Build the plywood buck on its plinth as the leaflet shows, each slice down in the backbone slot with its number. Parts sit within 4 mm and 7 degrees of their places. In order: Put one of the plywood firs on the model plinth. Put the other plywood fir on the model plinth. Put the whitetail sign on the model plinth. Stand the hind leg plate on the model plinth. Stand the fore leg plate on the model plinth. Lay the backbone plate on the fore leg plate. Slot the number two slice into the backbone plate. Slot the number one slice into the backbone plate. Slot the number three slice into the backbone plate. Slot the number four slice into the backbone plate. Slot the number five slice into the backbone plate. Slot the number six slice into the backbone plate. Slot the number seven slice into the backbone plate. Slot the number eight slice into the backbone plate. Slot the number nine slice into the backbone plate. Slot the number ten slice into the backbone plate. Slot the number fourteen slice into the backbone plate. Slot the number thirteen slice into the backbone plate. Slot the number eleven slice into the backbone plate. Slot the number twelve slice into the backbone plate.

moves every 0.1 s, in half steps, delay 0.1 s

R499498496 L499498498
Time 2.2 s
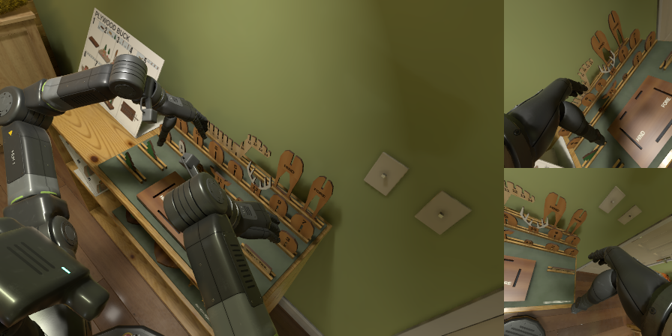C550 R517645325500600500592500540096t515488623i521606624m504606625r487607622l472604602e523613242 L476652396500600499408500460096t515512623i521394624m504394625r487393622l472396602e384638392

R499494496 L499492496
R497484497e494488502 L497482497e494484495
R495470497e492474500 L496470495e489466493
R494458495501500498500e489462499 L496458495501500498500e487448491
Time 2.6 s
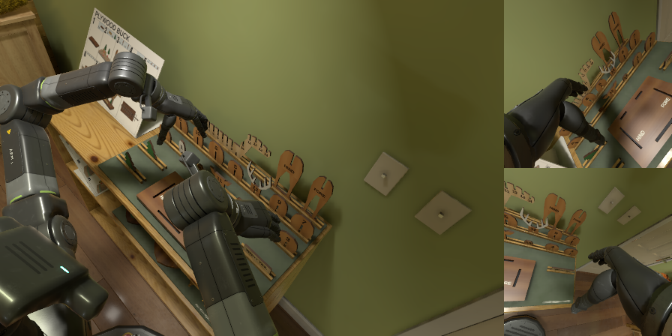C550 R517643325500600500592500540096t515488623i521606624m504606625r487607622l472604602e522612242 L476650396500600499408500460096t515512623i521394624m504394625r487393622l472396602e383636391

R496452495e487454498 L496450495e486436490
R499444496e485450498 L499444496e488428487
R501440498e483450499 L499442498e492426486
R501448498e485454500 L502448499e493436490
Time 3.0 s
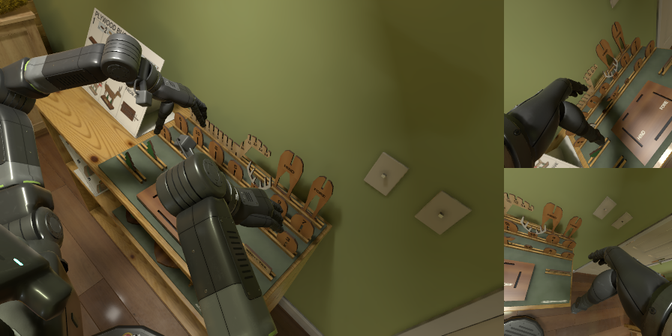C550 R516632324501600500592499540096t515488623i521606624m504606625r487607622l472604602e520603241 L475639395501600499408501460096t515512623i521394624m504394625r487393622l472396602e381622389

R501458498e489458499 L501454498e494446494
R502458499e489458499 L501456498e494448494
R501458498e489460499 L501458498e494450495
R501458498e492460500 L501458498e496450495
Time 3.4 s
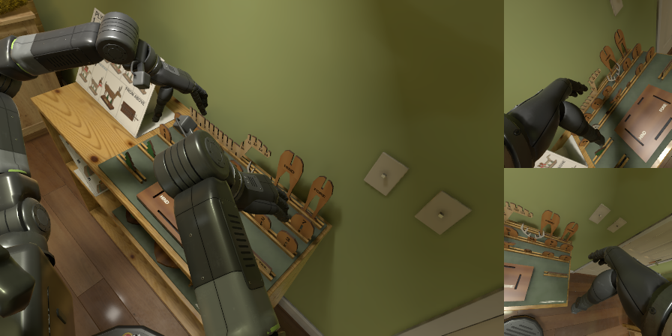C550 R516623324501600500592499540096t515488623i521606624m504606625r487607622l472604602e517593240 L475629396501600499408501460096t515512623i521394624m504394625r487393622l472396602e379609387

R501462498e494460500 L501460498e497452497
R501458498e492458500 L502456499e497450497
R501456498e492458500 L502456499e499450496
R501460498501500502500e494460502 L501458498e497454497
